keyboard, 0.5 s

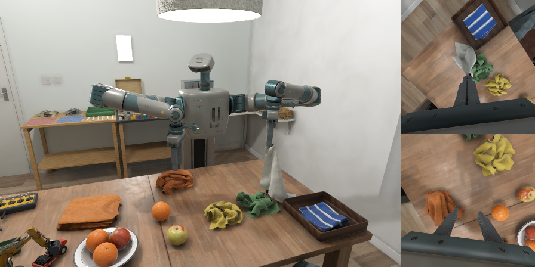R -112 524 1085, 0 100 0, -22 0 -98, 60. L 327 412 1095, -1 100 0, -22 0 -98, 2. Base. Camera 712, 0 32 95, 100 0 0

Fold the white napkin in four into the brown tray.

R> r1 L> r1 x2
